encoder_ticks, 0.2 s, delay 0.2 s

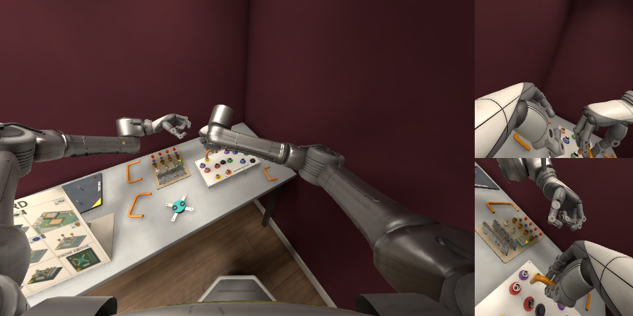R joints 62 16 -61 92 39 -73 38, 664 121 951, 2 -6 -100, 75 66 -2, 7, tips 16 37 134, 26 60 135, 7 60 135, -11 47 60. L joints 70 61 -105 73 33 47 107, 720 222 1007, -19 -86 -48, -91 34 -25, 12, tips 16 -31 122, 18 -71 123, 7 -47 80, -11 -44 71. Torso joints 759. Base. Camera 137 2 1457, 68 -1 -74, -1 -100 0
2757,2236,1354,3091,2489,1218,2484,7,16,37,134,26,60,135,7,60,135,-11,47,60,2843,2742,854,2879,2428,2579,3268,12,16,-31,122,18,-71,123,7,-47,80,-11,-44,71,759,0,0,2048

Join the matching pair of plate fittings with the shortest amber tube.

2699,2202,1343,3075,2401,1198,2604,0,18,52,128,24,53,132,6,52,132,-11,46,60,2845,2830,880,2982,2390,2454,3188,12,17,-31,122,18,-71,123,7,-47,79,-11,-44,71,759,0,0,2048
